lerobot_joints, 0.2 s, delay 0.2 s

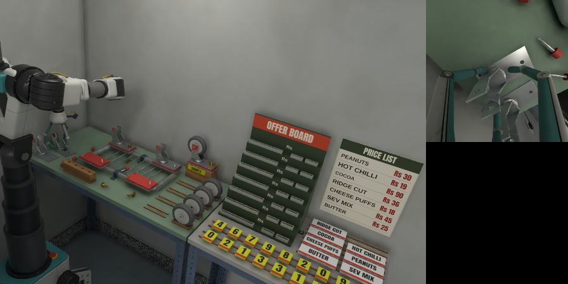R joints 79 -3 -108 82 -100 72 66, 369 186 16, 0 0 -100, -92 -39 0, 59, tips 0 -36 199, 31 18 199, -31 18 199. Torso joints 422. Base. Camera -736 -1220 981, 81 38 -45, 49 -86 13
{"j1.pos": 79.2, "j2.pos": -3.4, "j3.pos": -108.2, "j4.pos": 82.4, "j5.pos": -99.7, "j6.pos": 71.7, "j7.pos": 66.2, "grip.pos": 34, "thumb_x.pos": 0.0, "thumb_y.pos": -36.0, "thumb_z.pos": 199.4, "index_x.pos": 31.2, "index_y.pos": 18.2, "index_z.pos": 199.4, "middle_x.pos": -31.1, "middle_y.pos": 18.4, "middle_z.pos": 199.0, "t1.pos": 421.8, "forward.pos": 0.0, "left.pos": 0.0, "turn_left.pos": 0.0}

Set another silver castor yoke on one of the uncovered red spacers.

{"j1.pos": 79.2, "j2.pos": -3.4, "j3.pos": -108.2, "j4.pos": 82.5, "j5.pos": -99.7, "j6.pos": 71.7, "j7.pos": 66.2, "grip.pos": 17, "thumb_x.pos": 0.0, "thumb_y.pos": -23.0, "thumb_z.pos": 197.8, "index_x.pos": 16.9, "index_y.pos": 9.5, "index_z.pos": 197.5, "middle_x.pos": -18.4, "middle_y.pos": 10.6, "middle_z.pos": 197.2, "t1.pos": 421.8, "forward.pos": 0.1, "left.pos": -0.1, "turn_left.pos": 0.0}
